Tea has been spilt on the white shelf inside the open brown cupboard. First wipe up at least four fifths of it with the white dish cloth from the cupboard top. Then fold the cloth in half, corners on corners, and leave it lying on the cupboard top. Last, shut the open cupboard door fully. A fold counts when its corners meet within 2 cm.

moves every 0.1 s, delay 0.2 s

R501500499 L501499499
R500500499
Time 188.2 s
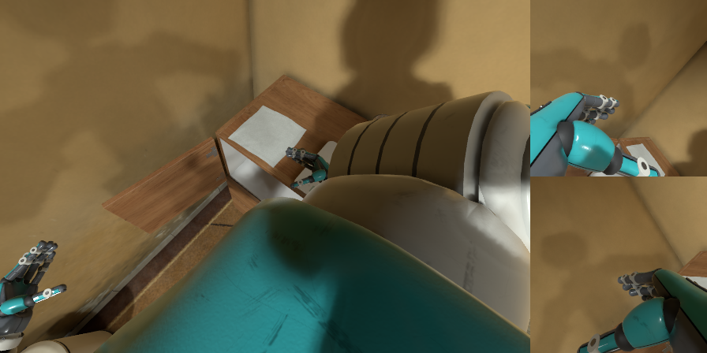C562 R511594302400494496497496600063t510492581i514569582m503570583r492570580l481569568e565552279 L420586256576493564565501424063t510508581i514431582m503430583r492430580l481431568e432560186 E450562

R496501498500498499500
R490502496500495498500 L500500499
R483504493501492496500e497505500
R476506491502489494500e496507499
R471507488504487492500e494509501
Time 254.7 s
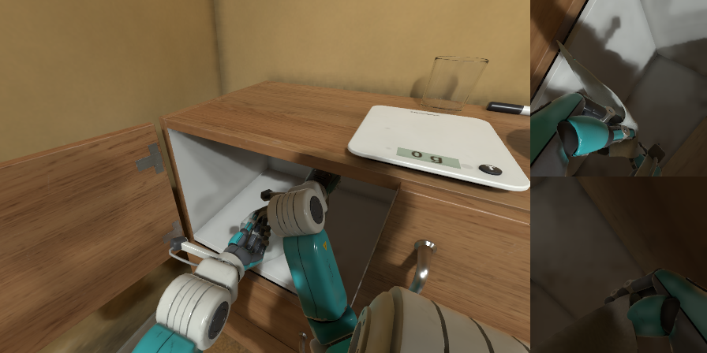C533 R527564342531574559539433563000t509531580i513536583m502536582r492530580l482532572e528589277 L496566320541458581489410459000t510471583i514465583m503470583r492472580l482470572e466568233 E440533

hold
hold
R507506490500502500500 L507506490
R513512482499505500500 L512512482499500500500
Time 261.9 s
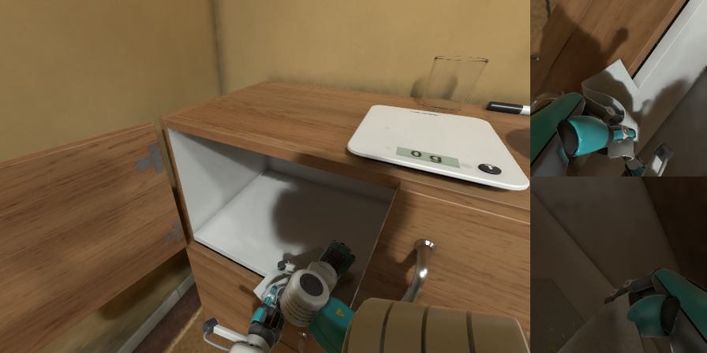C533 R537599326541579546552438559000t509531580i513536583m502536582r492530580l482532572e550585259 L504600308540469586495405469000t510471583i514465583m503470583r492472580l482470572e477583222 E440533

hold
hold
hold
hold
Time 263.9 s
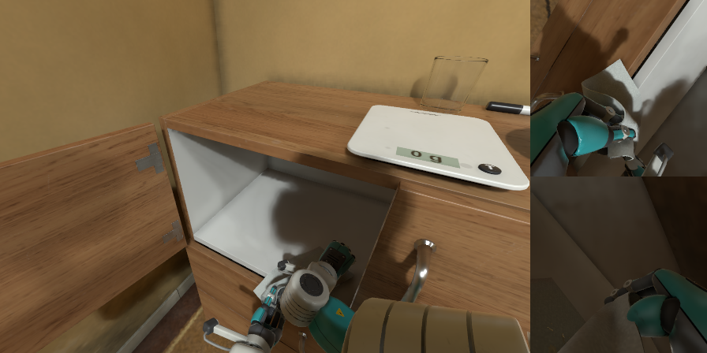C533 R537599326541579546552438559000t509531580i513536583m502536582r492530580l482532572e550585259 L504600308540469586495405469000t510471583i514465583m503470583r492472580l482470572e477583222 E440533

hold
hold
hold
hold
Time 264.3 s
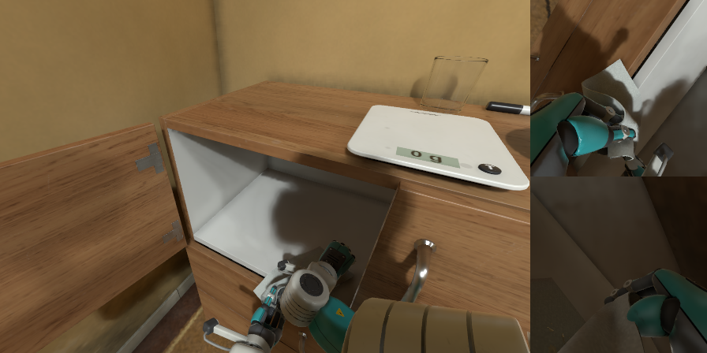C533 R537599326541579546552438559000t509531580i513536583m502536582r492530580l482532572e550585259 L504600308540469586495405469000t510471583i514465583m503470583r492472580l482470572e477583222 E440533

hold
hold
hold
hold
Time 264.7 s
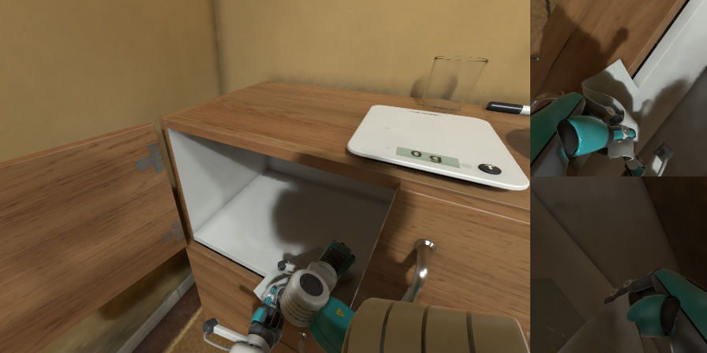C533 R537599326541579546552438559000t509531580i513536583m502536582r492530580l482532572e550585259 L504600308540469586495405469000t510471583i514465583m503470583r492472580l482470572e477583222 E440533

hold
hold
hold
hold
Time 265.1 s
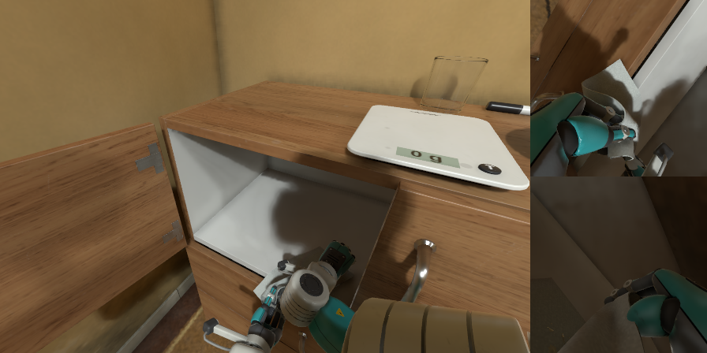C533 R537599326541579546552438559000t509531580i513536583m502536582r492530580l482532572e550585259 L504600308540469586495405469000t510471583i514465583m503470583r492472580l482470572e477583222 E440533

hold
hold
hold
hold
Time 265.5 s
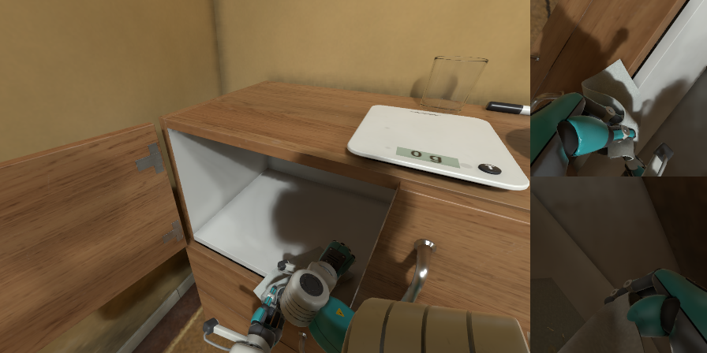C533 R537599326541579546552438559000t509531580i513536583m502536582r492530580l482532572e550585259 L504600308540469586495405469000t510471583i514465583m503470583r492472580l482470572e477583222 E440533

hold
hold
hold
hold
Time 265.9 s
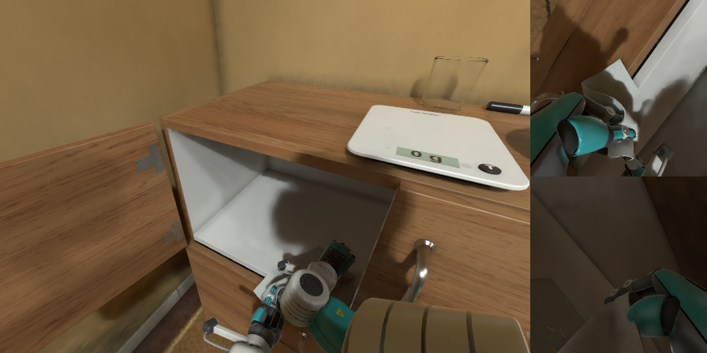C533 R537599326541579546552438559000t509531580i513536583m502536582r492530580l482532572e550585259 L504600308540469586495405469000t510471583i514465583m503470583r492472580l482470572e477583222 E440533

hold
hold
hold
hold
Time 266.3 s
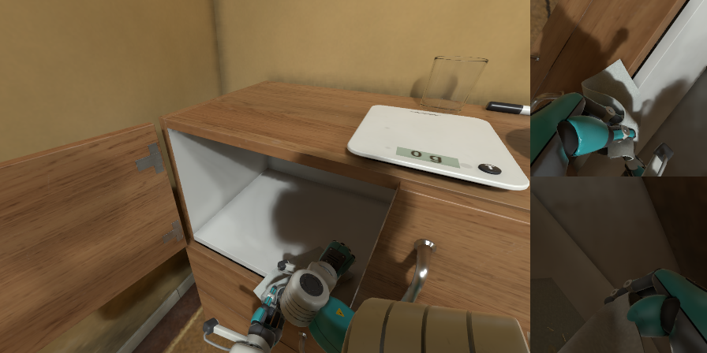C533 R537599326541579546552438559000t509531580i513536583m502536582r492530580l482532572e550585259 L504600308540469586495405469000t510471583i514465583m503470583r492472580l482470572e477583222 E440533

hold
hold
hold
hold
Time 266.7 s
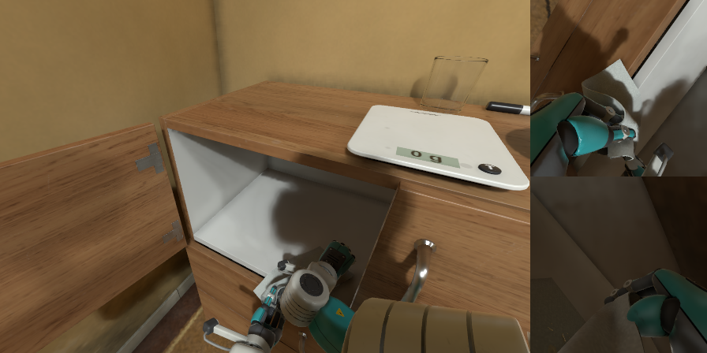C533 R537599326541579546552438559000t509531580i513536583m502536582r492530580l482532572e550585259 L504600308540469586495405469000t510471583i514465583m503470583r492472580l482470572e477583222 E440533

hold
hold
hold
hold
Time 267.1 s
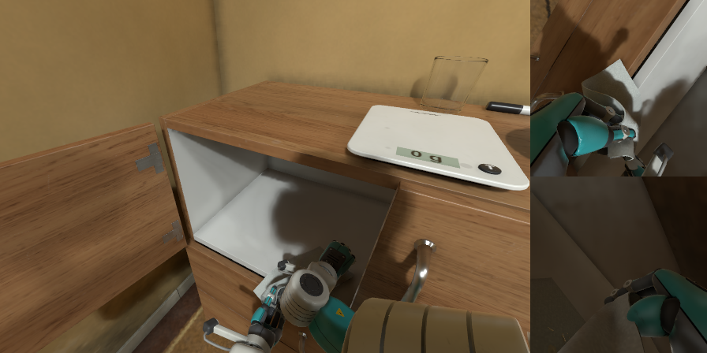C533 R537599326541579546552438559000t509531580i513536583m502536582r492530580l482532572e550585259 L504600308540469586495405469000t510471583i514465583m503470583r492472580l482470572e477583222 E440533

hold
hold
hold
hold
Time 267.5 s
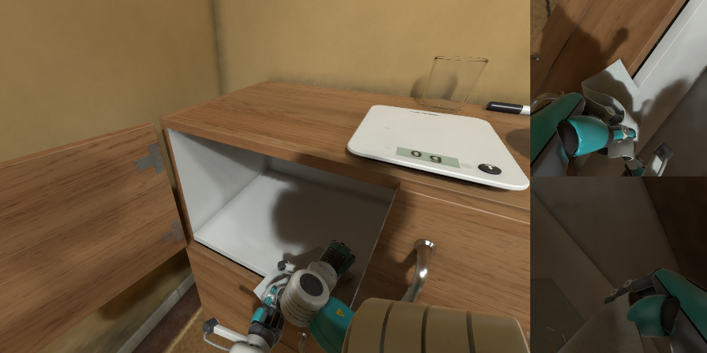C533 R537599326541579546552438559000t509531580i513536583m502536582r492530580l482532572e550585259 L504600308540469586495405469000t510471583i514465583m503470583r492472580l482470572e477583222 E440533

hold
hold
hold
hold
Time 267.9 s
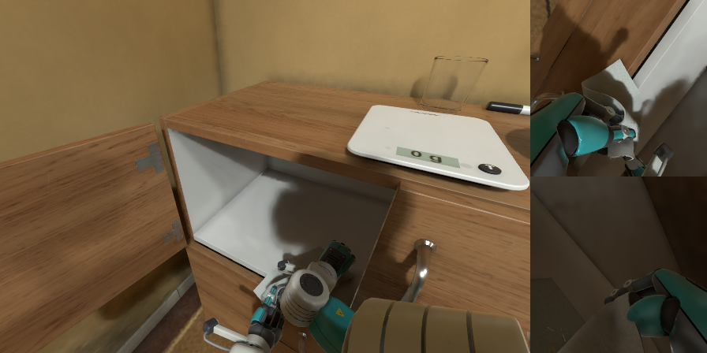C533 R537599326541579546552438559000t509531580i513536583m502536582r492530580l482532572e550585259 L504600308540469586495405469000t510471583i514465583m503470583r492472580l482470572e477583222 E440533

hold
hold
hold
hold
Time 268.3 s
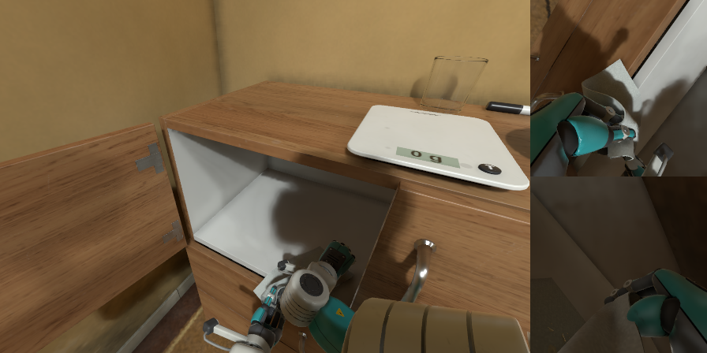C533 R537599326541579546552438559000t509531580i513536583m502536582r492530580l482532572e550585259 L504600308540469586495405469000t510471583i514465583m503470583r492472580l482470572e477583222 E440533

hold
hold
hold
hold
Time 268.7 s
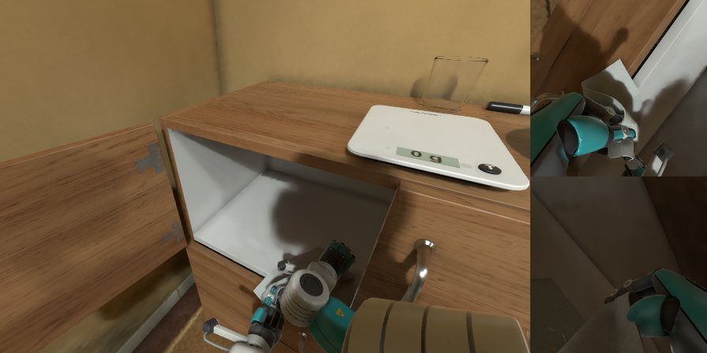C533 R537599326541579546552438559000t509531580i513536583m502536582r492530580l482532572e550585259 L504600308540469586495405469000t510471583i514465583m503470583r492472580l482470572e477583222 E440533

hold
hold
hold
hold
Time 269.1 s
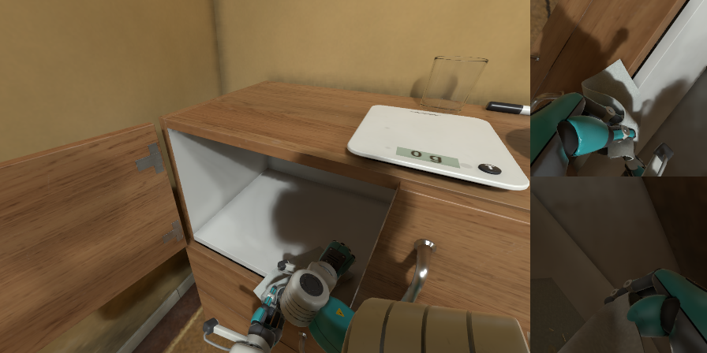C533 R537599326541579546552438559000t509531580i513536583m502536582r492530580l482532572e550585259 L504600308540469586495405469000t510471583i514465583m503470583r492472580l482470572e477583222 E440533

hold
hold
hold
hold
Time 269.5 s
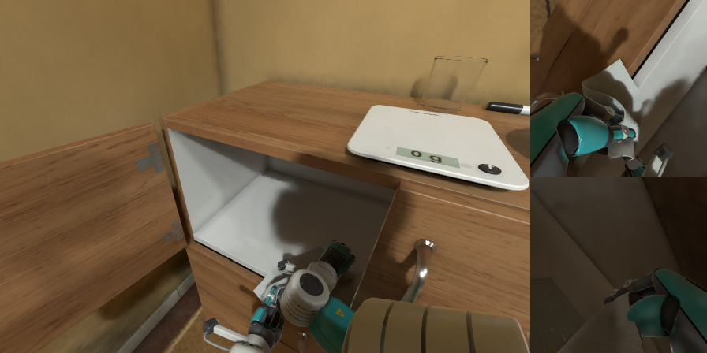C533 R537599326541579546552438559000t509531580i513536583m502536582r492530580l482532572e550585259 L504600308540469586495405469000t510471583i514465583m503470583r492472580l482470572e477583222 E440533

hold
hold
hold
hold
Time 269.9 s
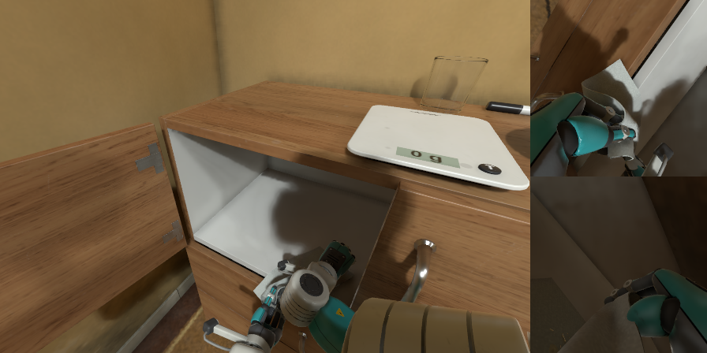C533 R537599326541579546552438559000t509531580i513536583m502536582r492530580l482532572e550585259 L504600308540469586495405469000t510471583i514465583m503470583r492472580l482470572e477583222 E440533

hold
hold
hold
hold
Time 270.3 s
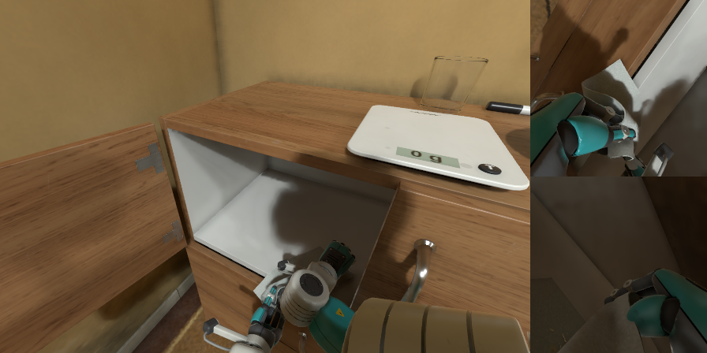C533 R537599326541579546552438559000t509531580i513536583m502536582r492530580l482532572e550585259 L504600308540469586495405469000t510471583i514465583m503470583r492472580l482470572e477583222 E440533

hold
hold
hold
R499499497500501500500 L498499498
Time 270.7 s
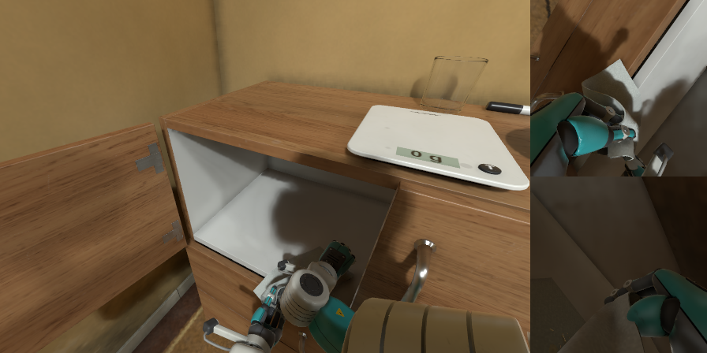C533 R537599326541579546552438559000t509531580i513536583m502536582r492530580l482532572e550585259 L504600308540469586495405469000t510471583i514465583m503470583r492472580l482470572e477583222 E440533

R497499495500502500500 L496499497
R496499493500503500500 L495498496501501501500
R497499493500503500500 L494498496
R497498493500503500500 L494499496501501501500
